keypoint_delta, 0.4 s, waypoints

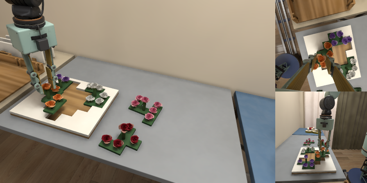R -329 453 616, 0 100 0, 62 0 78, 39. Base. Camera 589, 5 59 80, 100 -8 0

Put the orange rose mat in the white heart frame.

R500535499503500505497499497
